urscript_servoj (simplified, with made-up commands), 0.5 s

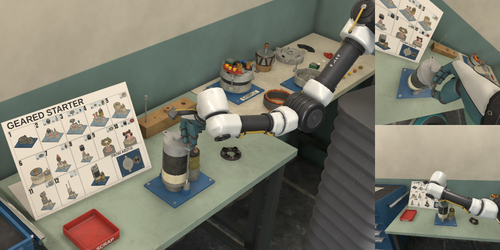R joints 38 -4 67 -42 -109 90, 524 -301 208, -1 0 -100, -18 -98 0, 19, tips 15 30 124, 24 64 125, 6 64 125, -10 41 62, -21 39 57. Torso joints 449. Base. Camera 1197 760 1107, -44 -71 -56, -86 50 5
servoj([0.6566, -0.0770, 1.1729, -0.7393, -1.9035, 1.5729])
rq_move(205)
set_thumb([0.015, 0.030, 0.124])
set_index([0.024, 0.064, 0.125])
set_middle([0.006, 0.064, 0.125])
set_ring([-0.010, 0.041, 0.062])
set_little([-0.021, 0.039, 0.057])
set_torso([0.449])
set_base([0.000, 0.000, 0.0000])

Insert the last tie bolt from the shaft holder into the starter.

servoj([0.6320, -0.0367, 1.2904, -0.7199, -1.8993, 1.4110])
set_middle([0.006, 0.064, 0.126])
set_ring([-0.010, 0.041, 0.065])
set_little([-0.022, 0.040, 0.058])
set_base([0.000, 0.000, 0.0001])
